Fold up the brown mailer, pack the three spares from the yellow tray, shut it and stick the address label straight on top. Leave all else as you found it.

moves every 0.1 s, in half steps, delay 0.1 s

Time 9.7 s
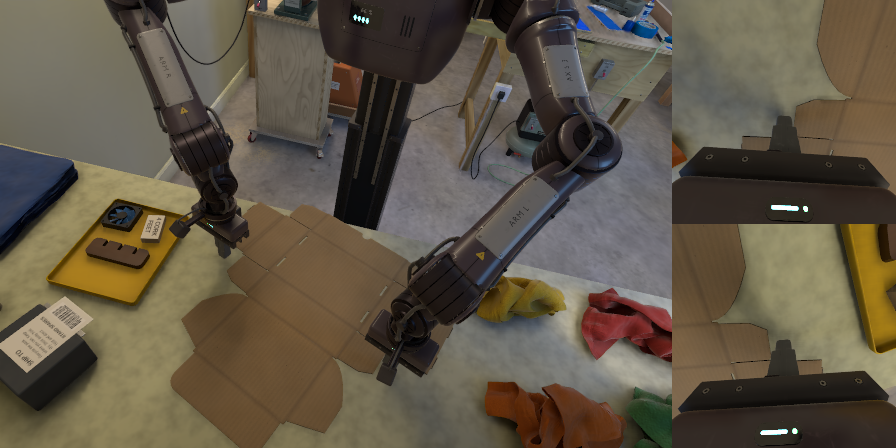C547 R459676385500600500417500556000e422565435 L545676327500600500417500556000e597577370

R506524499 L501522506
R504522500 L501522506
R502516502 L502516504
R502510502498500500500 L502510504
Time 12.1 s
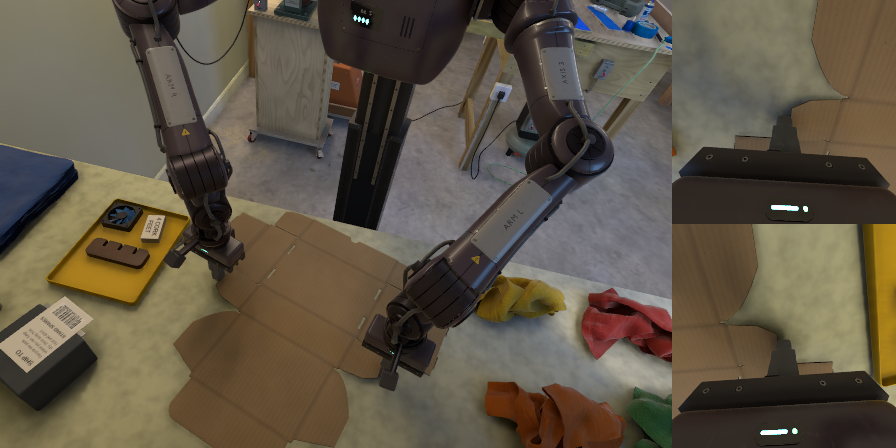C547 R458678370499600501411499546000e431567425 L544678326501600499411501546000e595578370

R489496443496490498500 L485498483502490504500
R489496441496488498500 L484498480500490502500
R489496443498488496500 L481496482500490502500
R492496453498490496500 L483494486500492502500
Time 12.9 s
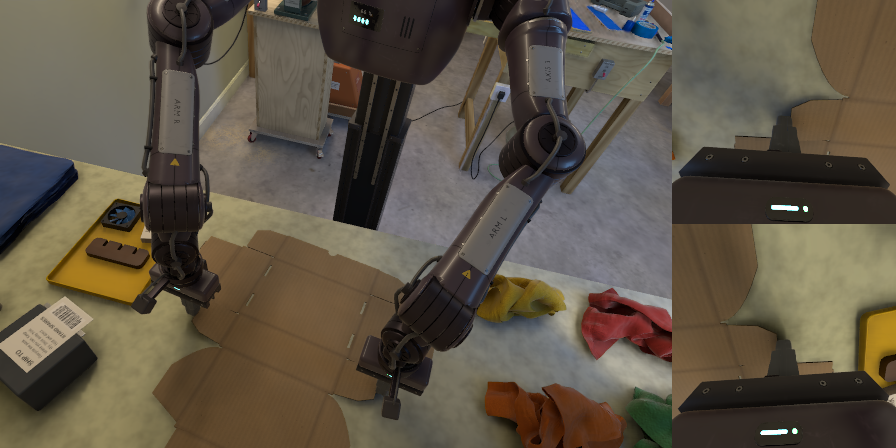C547 R450678350499600501406499535000e446569414 L541678317501600500406501534000e584578370

hold
R510496501 L491494507
R512490499 L487488507
R514480499496500496500 L483480509502500504500
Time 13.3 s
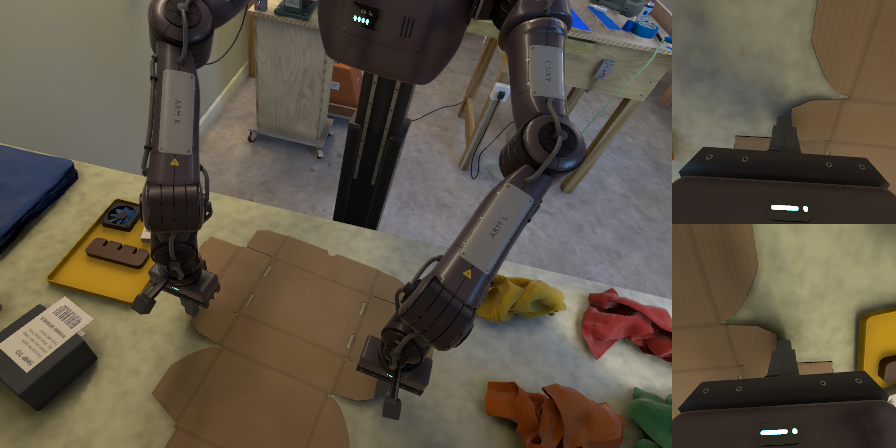C547 R450678350499600500406499534000e446569414 L541678317501600499406501534000e585578370

R518472498495500490500e486482503 L479472510503502510500
R518474500495498488500 L479474510505502512500
R504498504498498496500 L498498504502500504500
R485526509502500504500 L516524499498500496500
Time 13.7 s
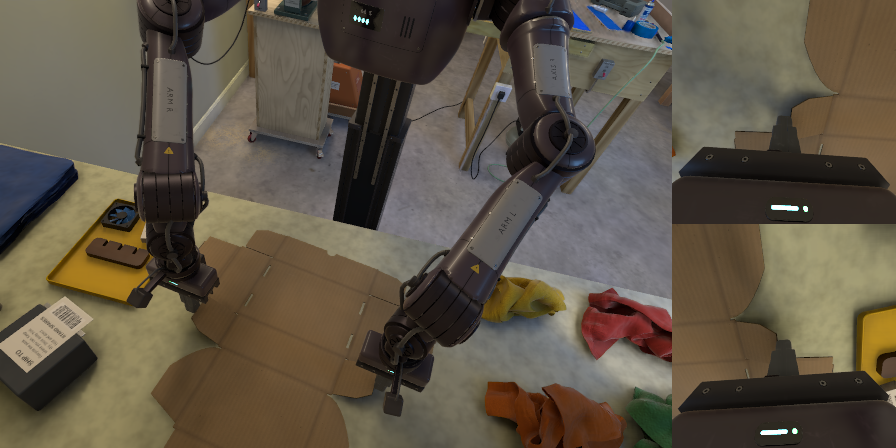C547 R451673350503600498406503534000e442565415 L540673318497600501406497534000e587576369

R487538507500500500500 L516536497500500500500
R496530504497500492500 L506530501503500510500
R510508503495500484500 L493508507505500516500
R516488501492500479500 L485486511506500521500
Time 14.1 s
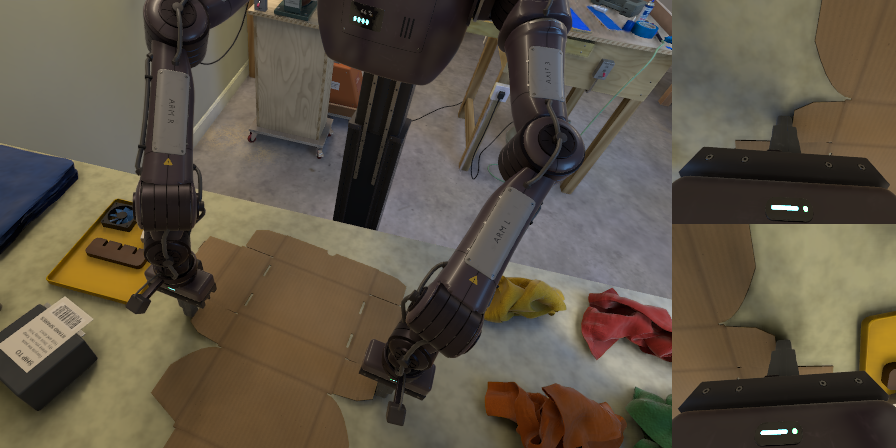C547 R449680350504600498406504534000e444570415 L542680317496600502406495534000e585579370

R522474498490500475500 L479474514508500525500
R531468495490498471500 L470468517510500529500
R541468490489498469500 L460468519511502531500
R551476488490498471500 L452474522510502529500
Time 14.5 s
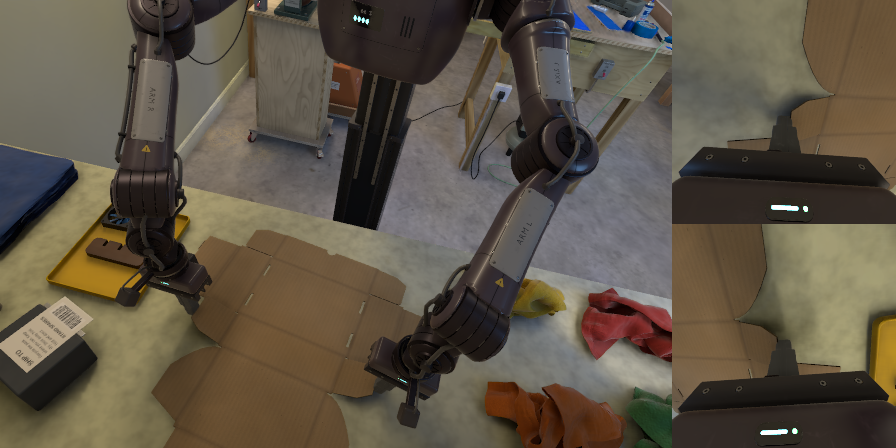C547 R451676349521598492409522534000e437569420 L539676318479598507408478533000e591579370

R562482485492498473500 L440482525508502527500
R556486485494500479500 L446486519508500519500
R554490485 L448488522505500510500
R558498485 L446496525
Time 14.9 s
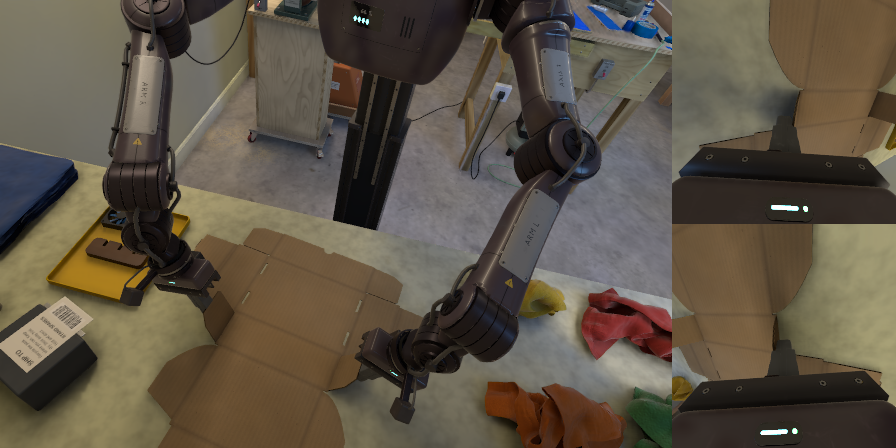C547 R462671346538591486414541531000e435570422 L528671321462591514414459532000e591580371

R558506485e540506473 L448508526e462502503
R553512487 L450512522e456500502
R543520488 L458518518e451502504
R535524491 L466522517e451506508
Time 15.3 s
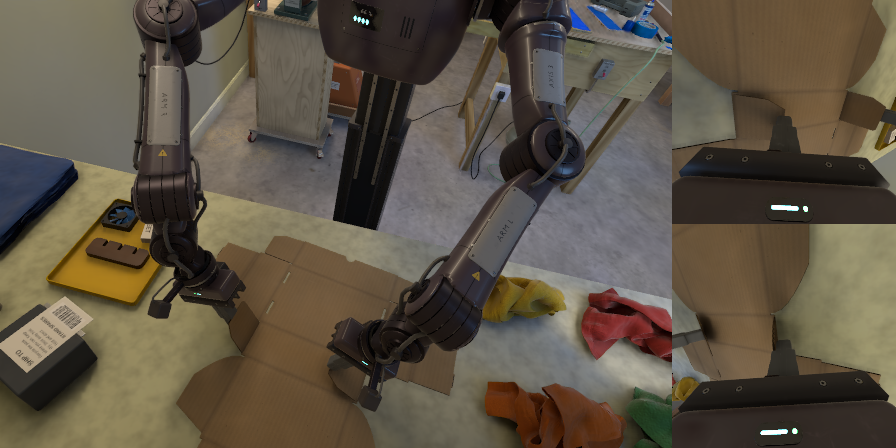C547 R474672341539591486415542531000e441571418 L517673326461591515415458531000e586581371

R524518496 L477518512
R514512499 L487514509
R506510503 L495508508
R504506504 L499504506
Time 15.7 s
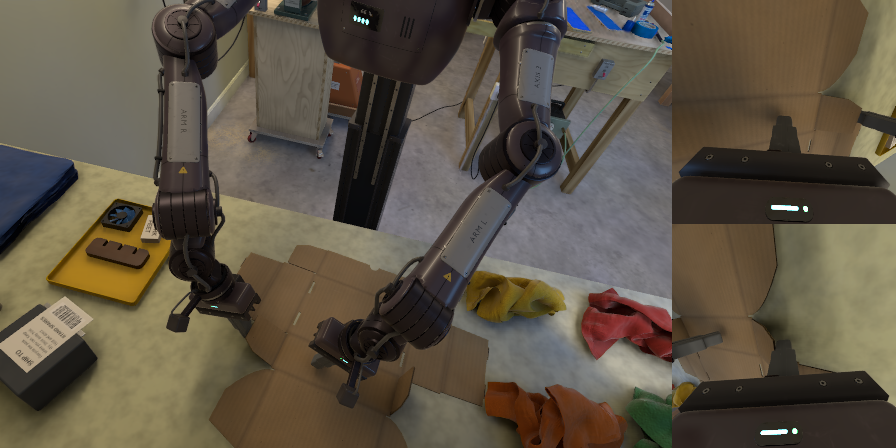C547 R479677339539591486415542531000e448574415 L511677328461591515415458531000e578582372

R502504504 L501504506
R502502502 L499502506
R502502504 L499502506
R502502504
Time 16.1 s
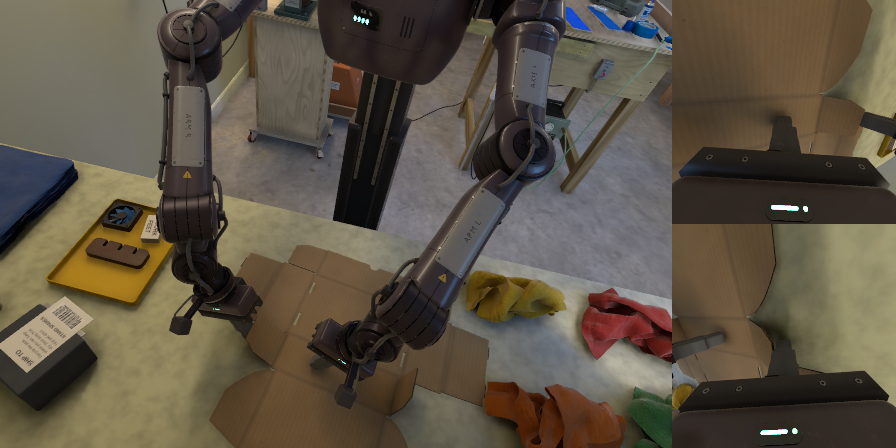C547 R480679339539591486415542531000e449575415 L510679328461591515415458531000e577583373

L501498506
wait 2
L501498506
hold
R501498506
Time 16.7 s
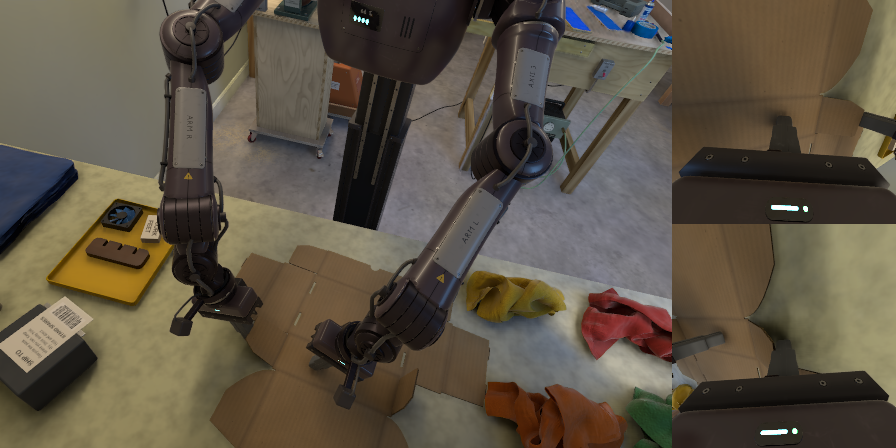C547 R480679339539591486415542531000e450576415 L510679328461591515415458531000e576583373

hold
R501496506
hold
hold
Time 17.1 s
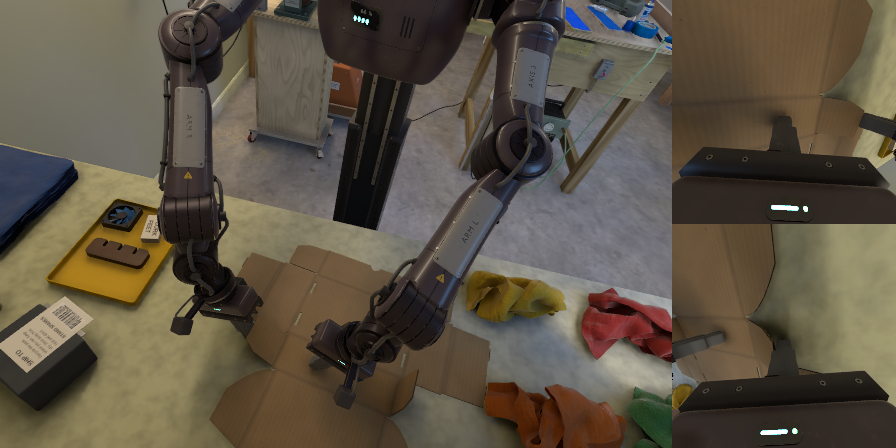C547 R480679339539591486415542531000e449576415 L510679328461591515415458531000e576583373

L524490502498498496500
L549482496495498490500
R502498504 L571486486493498485500
L580494481495498484500
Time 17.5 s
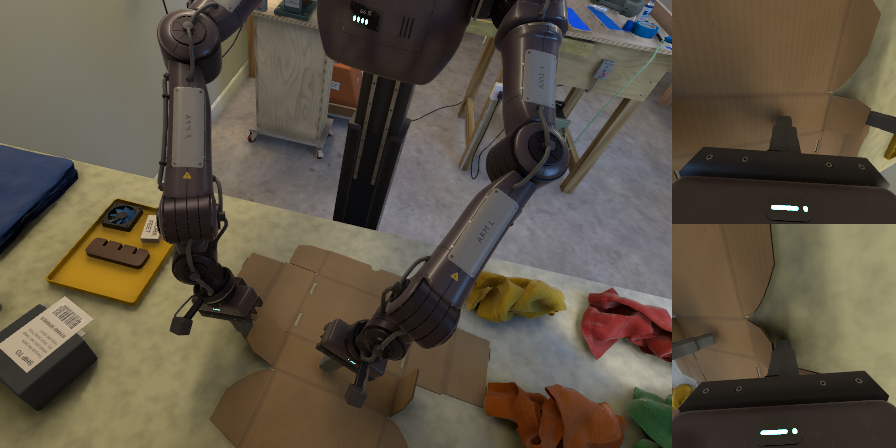C547 R480679339539591486415542531000e449576415 L517677327465593512413463532000e582583372

L572502482495500486500
L553508487495500488500
L531516495
R502496504 L510516501
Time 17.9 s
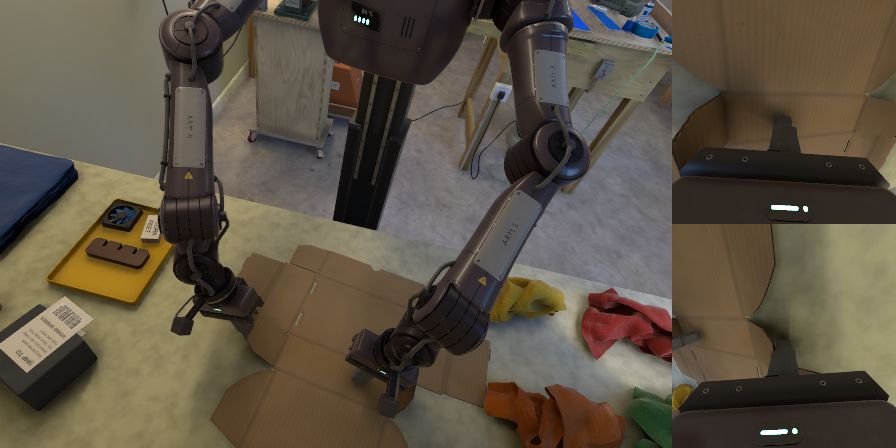C547 R480679339539591486415542531000e449576415 L531679322475596509409473532000e588581371

R508488505 L502510504
R516478503500498500500
R522474498 L501508506500500498500
R527472494
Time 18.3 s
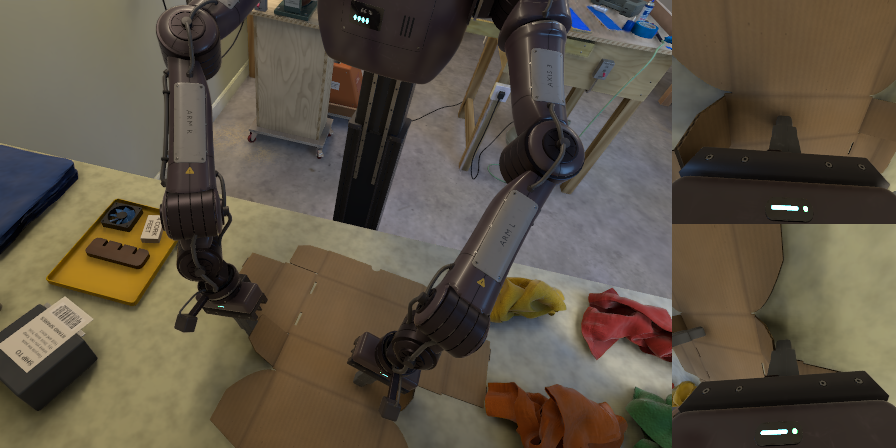C547 R483676339540591486414542530000e449575415 L531680322475596509409473532000e587581371

R535474493
R539476489
R547484486
R550494484
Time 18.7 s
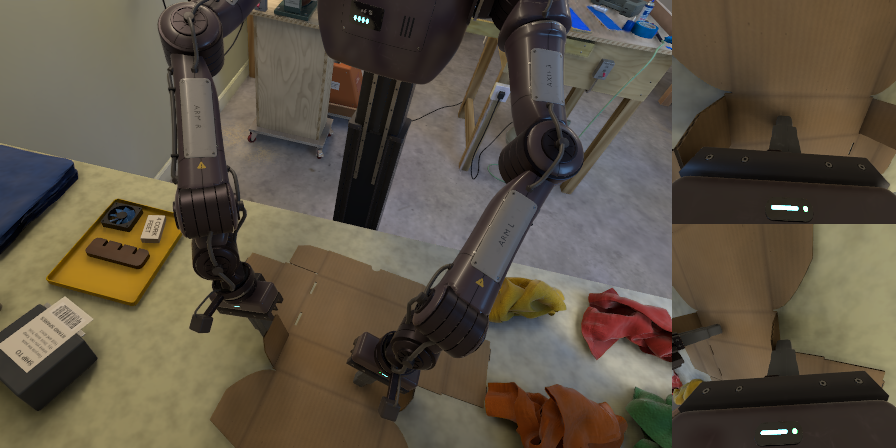C547 R490671337539591486414542530000e450573413 L531680322475597509409474532000e586581371

R553506487
R551514486
R543518488
R535522493
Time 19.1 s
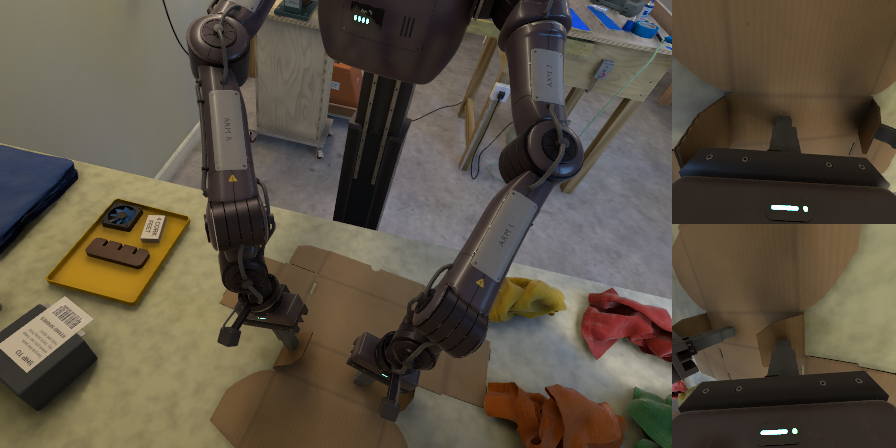C547 R501673333539591486414542530000e461574410 L531680321475597509409474532000e586581371

R524520496
R514516499
R508512501e534508501
R504510504e518506502
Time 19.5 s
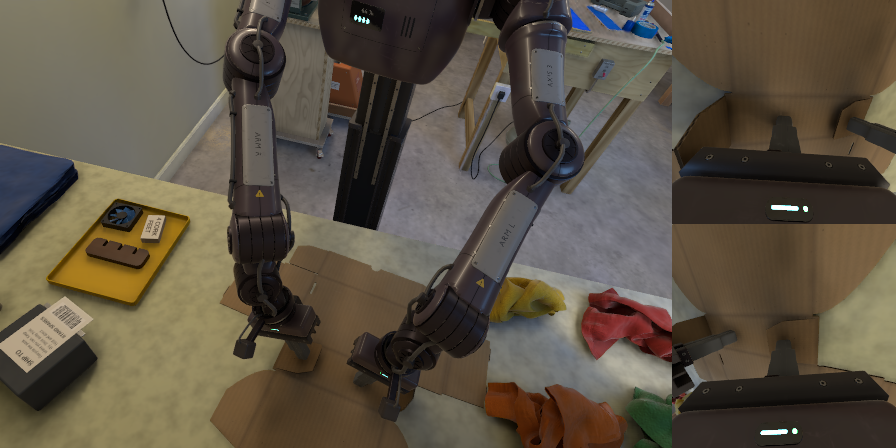C547 R506678331540591486414542530000e475577408 L531680321475597509409474532000e586581371

R499508506
R499508506
R499508506
hold
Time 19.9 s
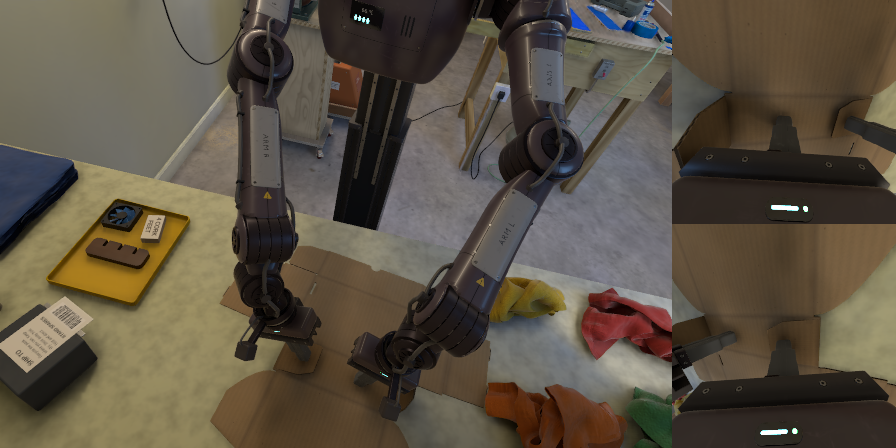C547 R506678330540591486414542530000e477578408 L531680321475597508409474532000e586581371

hold
L508482503502500504500
L520452498503500506500
L541426490503500508500
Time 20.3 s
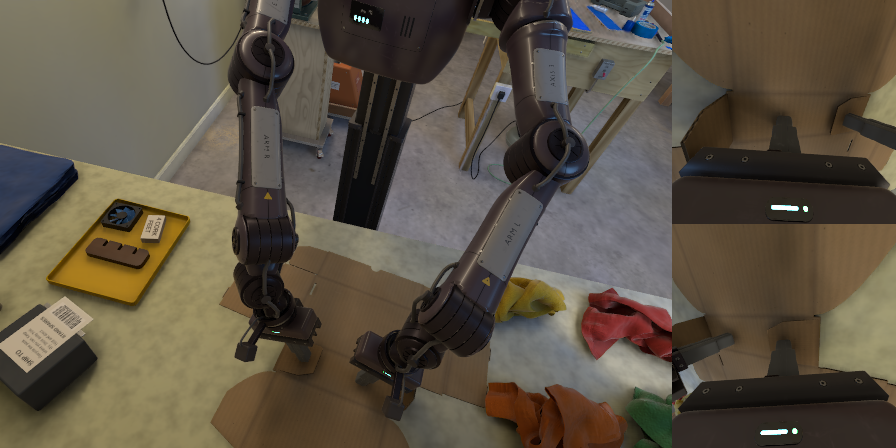C547 R506678330540591486414542530000e478578408 L533677321474596509409472532000e588581371

L558416485503500510500
R499508512 L574426480503500508500
L580444477e537464495
L580474475502500504500e517474491
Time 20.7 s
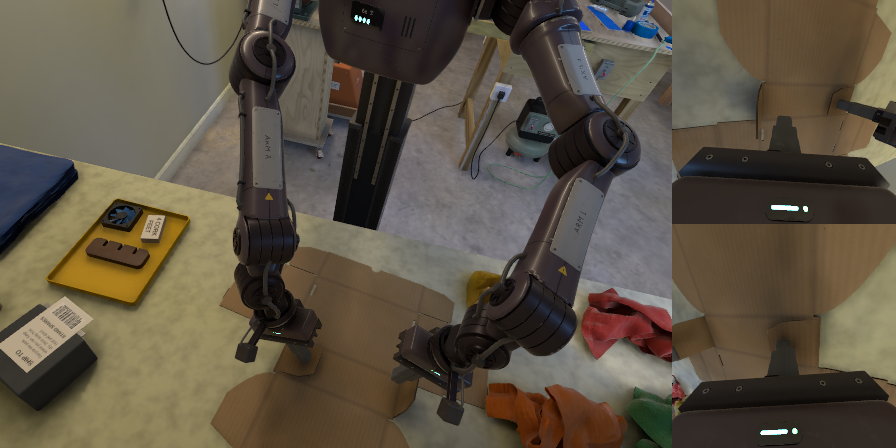C547 R507678330540591486414542530000e478578408 L547661316468594511411466531000e603575370

L572502476502500504500
L543534488503500506500
L510552499503500508500
L477548510501500508500
